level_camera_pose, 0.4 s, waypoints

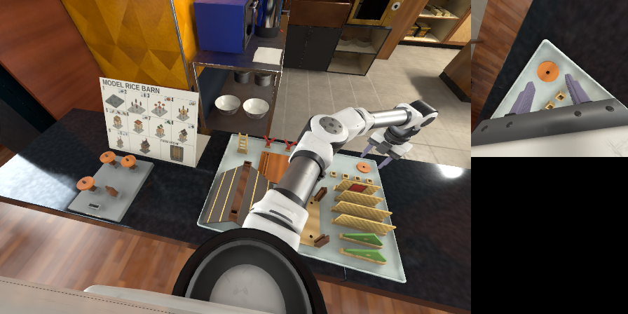R 536 573 434, 0 100 1, 59 1 -81, 59. Base. Head 8 52. Camera 644, 0 79 61, 100 0 0
R634643358500600501559501419059 B500500500 E500500

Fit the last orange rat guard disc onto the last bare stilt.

R634657359500600501559501419059
